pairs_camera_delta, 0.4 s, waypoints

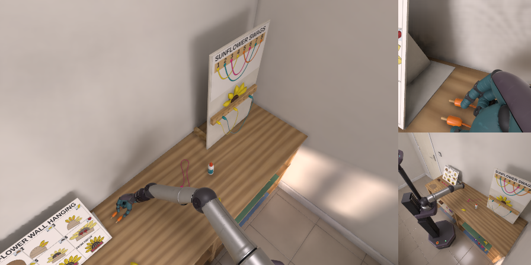R -406 421 1242, -37 89 26, -82 -44 36, 16, tips 15 25 124, 16 69 125, 6 43 74, -10 40 66, -21 39 60. Base. Camera 2096, -1 -62 -79

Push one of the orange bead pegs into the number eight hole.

position x=-3 y=+12 z=+10 rotation rx=+0.3 ry=-0.3 rz=+0.1 grip=+1 thumb thumb_x=+0 thumb_y=-1 thumb_z=+0 index index_x=+0 index_y=+0 index_z=+0 middle middle_x=+0 middle_y=+0 middle_z=+0 ring ring_x=+0 ring_y=+0 ring_z=+0 little little_x=+0 little_y=+0 little_z=+0 | base forward=+0 left=+0 turn_left=+0.0
